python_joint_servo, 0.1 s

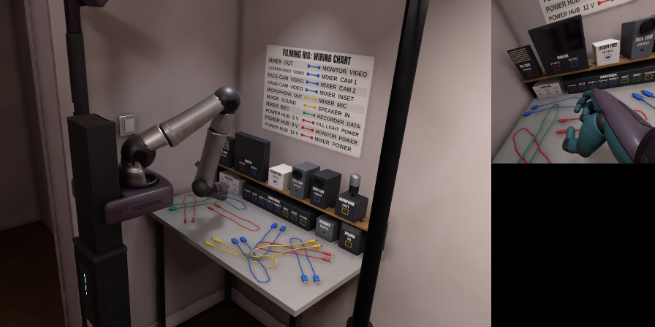R joints 24 61 9 131 140 66 -134, 454 74 123, 25 73 -63, 96 -28 7, 17, tips 17 24 106, 17 69 107, 6 43 74, -10 40 66, -22 39 60. Torso joints 789. Base. Camera -594 -1186 858, 66 67 -34, 72 -69 5
arm.servo_j([0.411, 1.063, 0.152, 2.285, 2.439, 1.144, -2.341])
arm.gripper.move(0.017)
arm.move_thumb(0.017, 0.024, 0.106)
arm.move_index(0.017, 0.069, 0.107)
arm.move_middle(0.006, 0.043, 0.074)
arm.move_ring(-0.010, 0.040, 0.066)
arm.move_little(-0.022, 0.039, 0.060)
torso.move(0.789)
base.move(0.000, 0.000, 0.000)

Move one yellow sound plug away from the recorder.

arm.servo_j([0.578, 1.093, 0.206, 2.171, 2.147, 1.100, -2.173])
arm.move_middle(0.006, 0.043, 0.075)
arm.move_ring(-0.010, 0.041, 0.066)
arm.move_little(-0.021, 0.039, 0.060)
